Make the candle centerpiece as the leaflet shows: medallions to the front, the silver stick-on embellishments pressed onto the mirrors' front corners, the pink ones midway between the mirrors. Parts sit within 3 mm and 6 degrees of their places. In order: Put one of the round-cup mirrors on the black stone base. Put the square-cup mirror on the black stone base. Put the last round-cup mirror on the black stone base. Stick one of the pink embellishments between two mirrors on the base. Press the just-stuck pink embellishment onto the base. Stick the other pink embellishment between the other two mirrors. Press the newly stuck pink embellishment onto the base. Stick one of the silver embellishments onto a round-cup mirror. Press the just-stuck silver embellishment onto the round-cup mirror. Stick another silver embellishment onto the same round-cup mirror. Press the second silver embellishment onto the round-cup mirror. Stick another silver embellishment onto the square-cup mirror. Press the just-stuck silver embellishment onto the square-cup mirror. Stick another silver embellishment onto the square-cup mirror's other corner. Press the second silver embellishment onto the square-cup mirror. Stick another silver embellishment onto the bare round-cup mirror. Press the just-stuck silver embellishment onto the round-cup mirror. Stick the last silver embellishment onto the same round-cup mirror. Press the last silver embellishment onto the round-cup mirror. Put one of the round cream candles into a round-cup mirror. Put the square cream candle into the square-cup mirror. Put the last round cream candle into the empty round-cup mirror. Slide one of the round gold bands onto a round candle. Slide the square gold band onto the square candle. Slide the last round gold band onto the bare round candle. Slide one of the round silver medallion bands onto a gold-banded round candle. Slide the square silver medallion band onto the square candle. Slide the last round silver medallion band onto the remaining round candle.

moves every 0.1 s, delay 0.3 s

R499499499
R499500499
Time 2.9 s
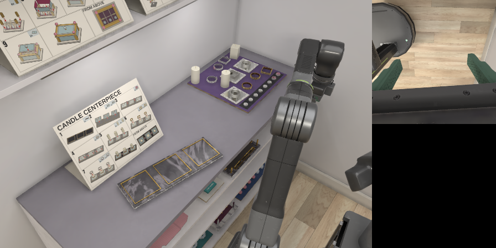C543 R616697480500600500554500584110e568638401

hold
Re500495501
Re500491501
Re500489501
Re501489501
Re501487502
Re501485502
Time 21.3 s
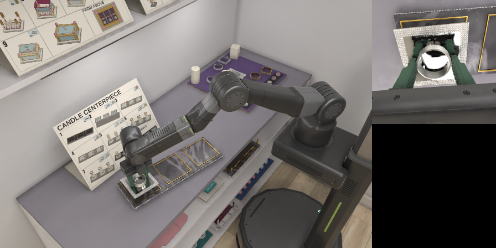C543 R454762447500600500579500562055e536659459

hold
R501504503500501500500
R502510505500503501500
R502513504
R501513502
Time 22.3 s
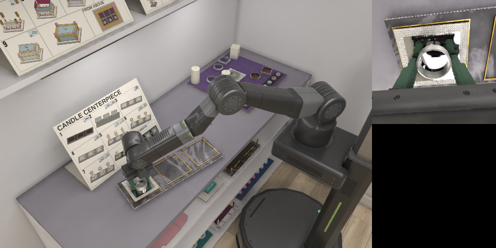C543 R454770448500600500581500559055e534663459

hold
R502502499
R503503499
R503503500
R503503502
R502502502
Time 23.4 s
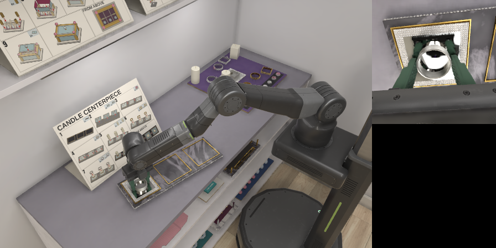C543 R455770448500600500581500559055e534664459

R502501499
R501501500
R501501501
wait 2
R501498500
hold
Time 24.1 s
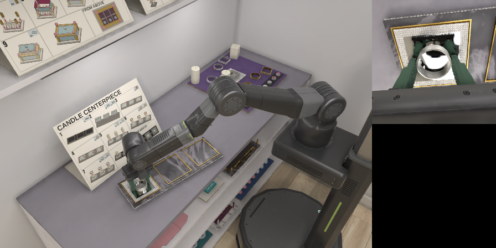C543 R454770448500600500581500559055e534664459

hold
hold
R501499500500500500511
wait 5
R502495500
R502486500500501500500
R504476504
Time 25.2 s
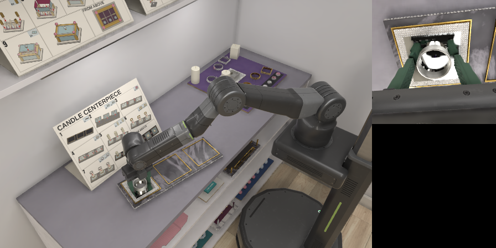C543 R454770448500600500581500559066e534664459

R509466513
R515463524500499500500
R521470535500498500500
R525479542
R528486545500499500500
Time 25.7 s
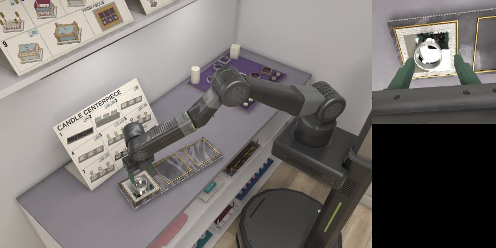C543 R458757454500600500581500559066e538651463

R529490546500498500500
R528492546
R528492546500499500500
R529492546500498500500
R529492546
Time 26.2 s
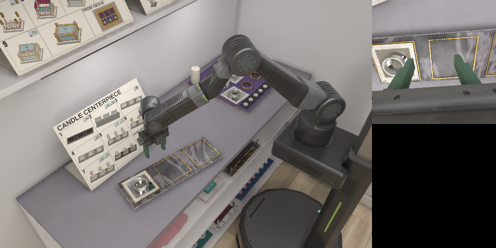C543 R471750476499600500579501561066e544636474

R528493546501498499500
R528493546
R529493546500498500500
R529493546
R528493546501499500500
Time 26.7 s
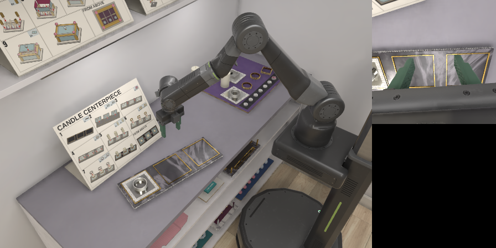C543 R486746502500600500577500564066e551625488

R528493546501498499500
R528492547
R529493547500498500500
R529493546
R528493546501498500500
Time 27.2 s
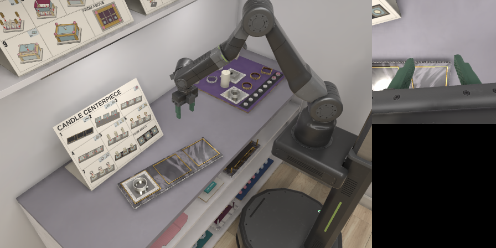C543 R502742531500600500575500566066e561617504

R528493546
R529493546500498500500
R528493546500498500500
R528493546
R528493546501498499500
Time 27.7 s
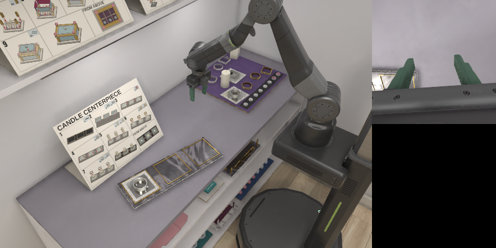C543 R517739557499600499572501569066e569613518

R528493546
R528493546500498500500
R528493546
R528493545501498500500
R528493545
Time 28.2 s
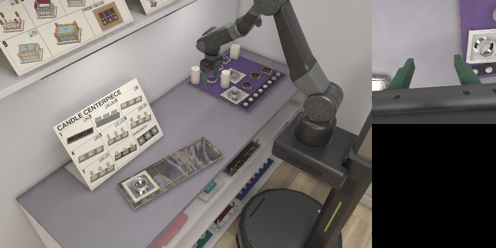C543 R532735583499600499570501572066e576613532

R528494545501499499500
R528494546500498500500
R528493546500498500500
R528494545
R527497545501498500500
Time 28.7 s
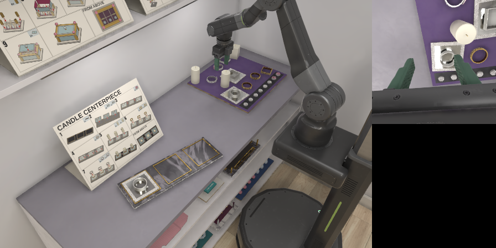C543 R546732606500600500567500574066e582615542

R527504544
R526514542501499500500
R522526536500499499500
R516538526500498499500
R510546517501498500500
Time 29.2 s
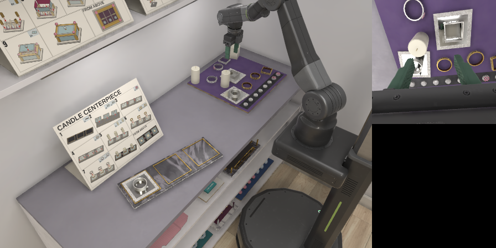C543 R562734634499600500565501576066e589625561

R506548508
R502543501501499500500
R500533499
R500521498
R500509498
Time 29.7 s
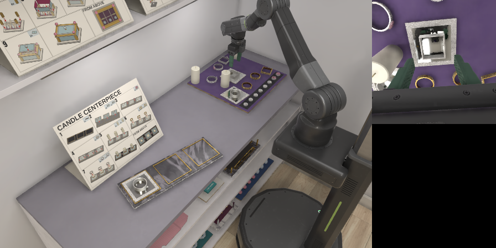C543 R567758644500600500563500578066e587641573

hold
R500499499
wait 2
R500505498
R499511498500501500500
R499514498
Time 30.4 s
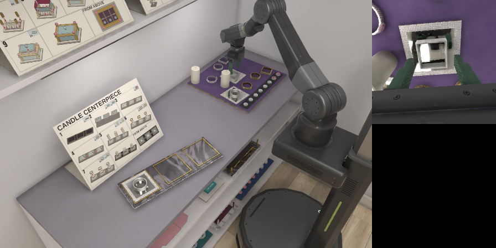C543 R567764643500600500563500578066e586645575

R499513499
R500510499
R500507499
R500503499
hold
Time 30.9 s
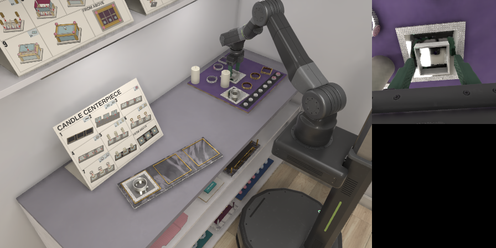C543 R567770643500600500563500577066e585649577

hold
R500499499500500500478
hold
hold
hold
hold
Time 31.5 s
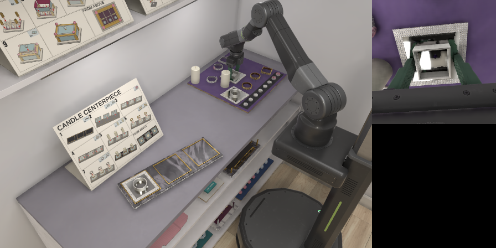C543 R567772643500600500563500577064e585650577

R500498499
R500496499
R500487498
R500476498
R500463499
R500453498
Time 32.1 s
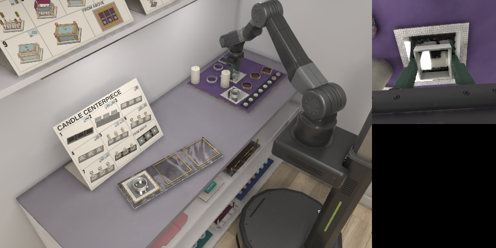C543 R567770643500600500563500577054e585649577

R500448497
R499447496
R496448492500501500500
R492452486
R486469472500501500500
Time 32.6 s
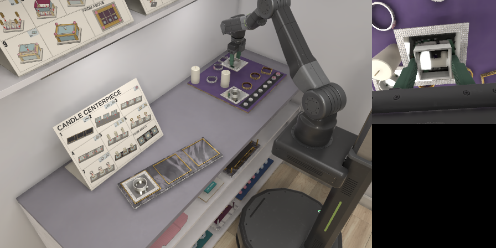C543 R567745643500600500563500577054e589634569

R480488460500502500500
R477499454
R477503452500501500500
R477505452500502500500
R477505452500502500500
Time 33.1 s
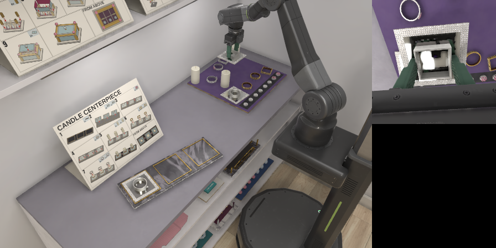C543 R558732626500600500565500576054e588621555

R478505452499502500500
R478505452499502501500
R478506452500502501500
R478506452500502500500
R478506452500502500500
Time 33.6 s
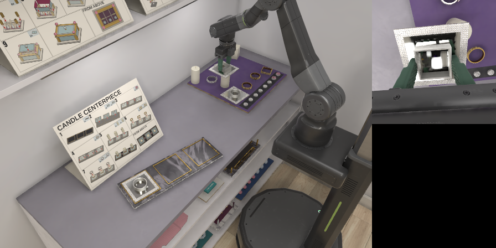C543 R546736600500600500568500573054e582615541

R478506453
R478505453499502500500
R478505453499502500500
R478506453500502500500
R478506452500502501500
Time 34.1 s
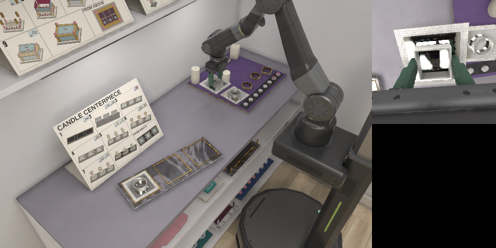C543 R533740573500600500571500570054e575612527

R478506452500502501500
R478506453499502500500
R478506453499502500500
R478506453
R479505453500502501500
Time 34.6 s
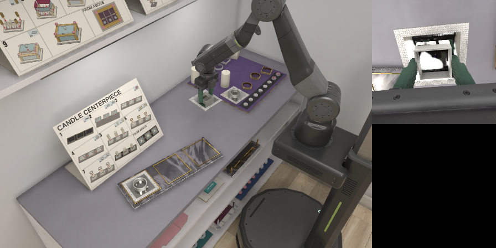C543 R520744547500600500574500568054e568613513

R479505454
R479506454499502500500
R478506453499502500500
R478506453500502500500
R479506453500502500500
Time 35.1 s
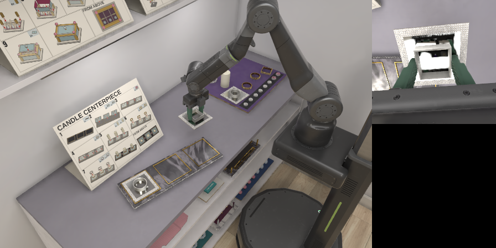C543 R509747523500600501576500565054e562615502

R479506454499502501500
R479507454
R479507454500501500500
R480508454500502500500
R481510456
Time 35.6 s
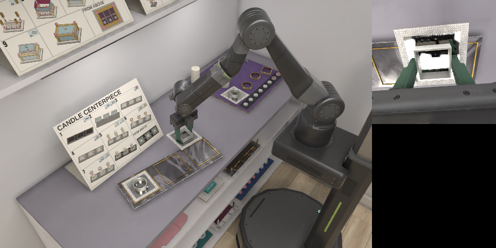C543 R497751497500600500578500562054e555620487

R483512461499501501500
R489515474
R496515487500501500500
R500509496
hold
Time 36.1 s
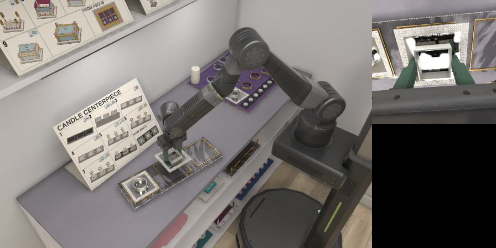C543 R486759472500600500580500560054e548631471

hold
hold
hold
R501499501
R502499502
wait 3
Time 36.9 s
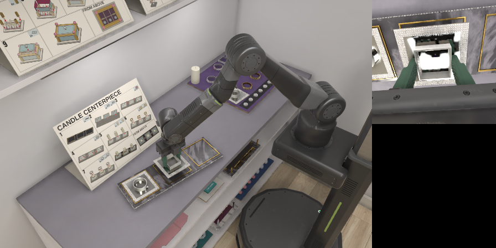C543 R485762471500600500580500560054e547633471

R501505500
R501512500
R501514501
R501512501
R502509500
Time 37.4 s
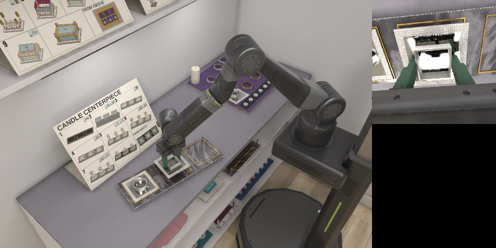C543 R486765472500600500580499560054e545635470

R501506500
R501504500
R501503500
hold
R502502500499500501500
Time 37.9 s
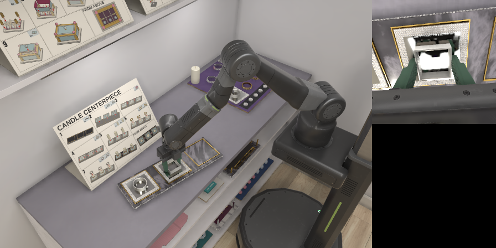C543 R486770472500600501580499560054e543639470

hold
hold
R501499500
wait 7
R501498500500500500512
R501499500
hold
hold
hold
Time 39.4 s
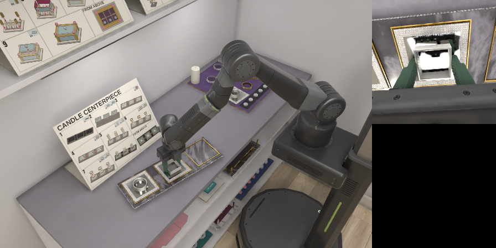C543 R485770472500600500580500560054e543639470

R501493500
R502484501
R506474507
R512466516500499500500
R519469528
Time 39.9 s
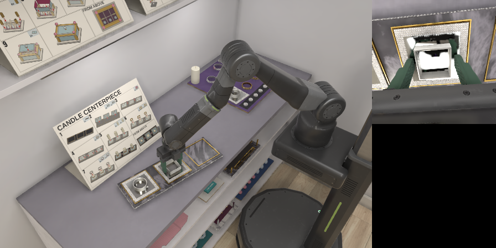C543 R485768472500600500580500560066e544637470

R525480538500499500500
R528490543
R529496544501499500500
R530500544501498500500
R530501544500498500500
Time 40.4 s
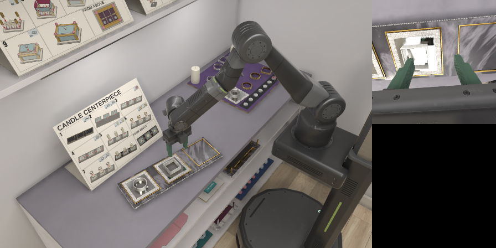C543 R495755486500600499579501561066e553623481

R529501545
R529501545501499500500
R530502544501498500500
R530502544500498500500
R530501545500498500500
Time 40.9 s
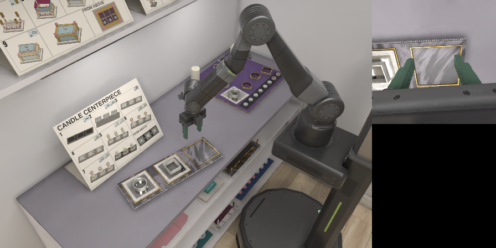C543 R509755508500600499578501563066e557619492

R530501545
R530501544501499500500
R529501544501498500500
R530502544
R530502545500498499500
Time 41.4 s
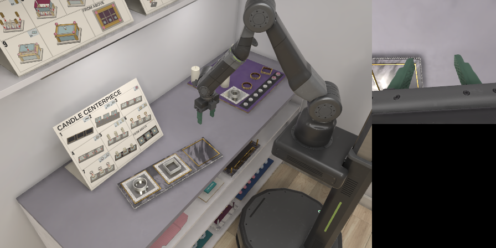C543 R526757536499600499576501566066e563616512

R529502545
R529501544501499500500
R530501544501499500500
R529502544501498500500
R529502544
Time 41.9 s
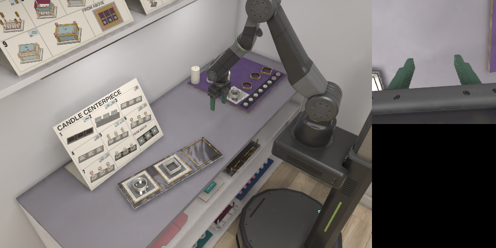C543 R542758561500600499573501568066e569617529

R529502544501499500500
R529503542
R527505540500499499500
R521507532
R513510520501499500500
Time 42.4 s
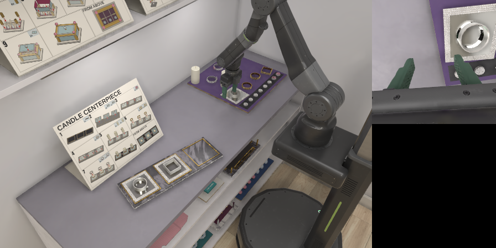C543 R558759586499600500571501570066e578620546

R506509508
R502504502
hold
hold
hold
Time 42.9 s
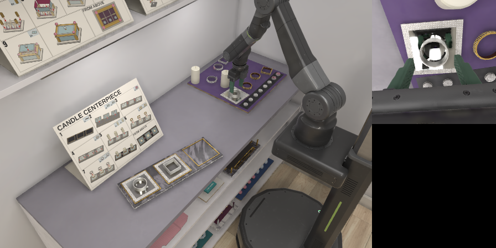C543 R565764598500600500570501571066e581625554

hold
hold
R499499498
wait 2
R500500499
R500506499500501500500
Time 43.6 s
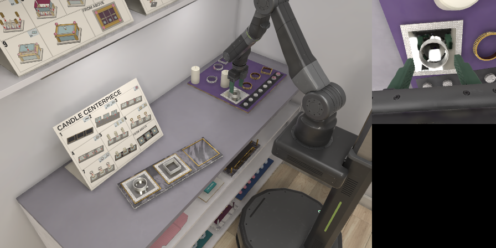C543 R565764598500600500570500571066e581625554

R500512500
R500514500
R500514500
R500511499
R501507499
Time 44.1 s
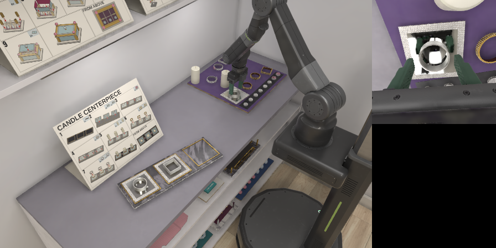C543 R565768598500600500571500570066e579628556

hold
R500500499
hold
hold
R501500499500500500479
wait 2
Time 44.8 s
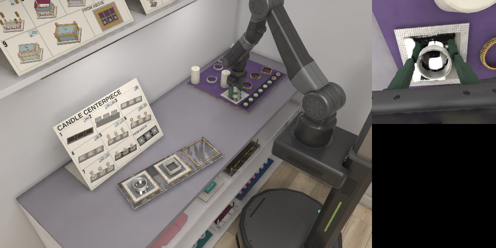C543 R565772598500600500571500570066e577631558

hold
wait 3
R500498499
R500496499
R500488498
R498480495
